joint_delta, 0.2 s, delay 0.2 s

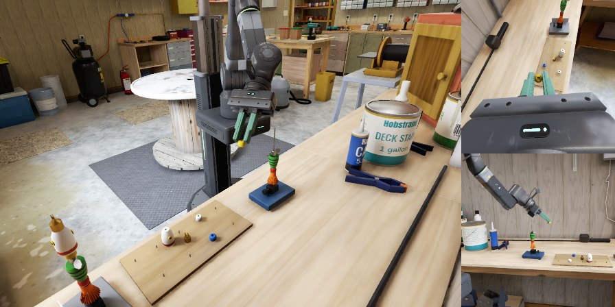R joints 24 35 103 -89 25 -64, 561 -334 230, 38 -64 -67, -87 -49 -3, 16. Torso joints 422. Camera 1022 -670 495, -74 48 -48, 56 82 -4

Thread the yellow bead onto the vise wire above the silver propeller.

R420409573543474422494
